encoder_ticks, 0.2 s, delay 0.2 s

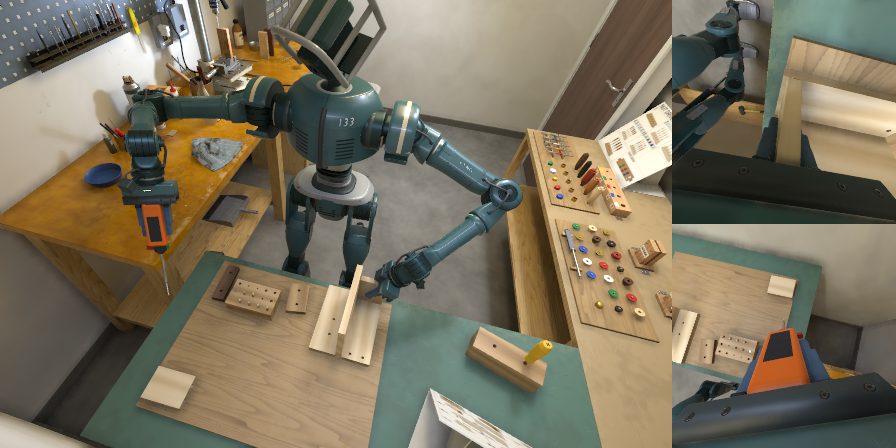R joints 91 71 -78 110 -96 77 13, 496 -316 345, 44 14 -89, 44 -90 8, 42. L joints 50 71 -83 112 -86 48 119, 346 227 77, 0 -50 -86, 100 -1 0, 18. Torso joints 482. Base. Camera 907 215 978, -66 -14 -74, -26 96 5
3085,2852,1160,3302,959,2924,2197,42,2620,2851,1098,3319,1068,2593,3405,18,482,0,0,2048

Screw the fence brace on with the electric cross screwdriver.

3074,2838,1161,3294,989,2918,2170,32,2614,2840,1091,3308,1052,2589,3412,0,481,0,0,2048
